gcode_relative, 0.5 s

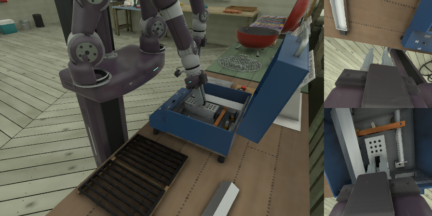R 360 109 154, 37 1 -93, -1 -100 -1, 13. L 201 398 217, 0 0 -100, 0 -100 0, 28. Base. Camera 590 -578 594, -44 70 -56, 85 53 0

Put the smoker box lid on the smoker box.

T1 G91 G1 X-0.4 Y0.2 Z-3.8 A-0.1 B0.0 C0.0 S0.0
T2 G91 G1 X0.0 Y-0.3 Z0.2
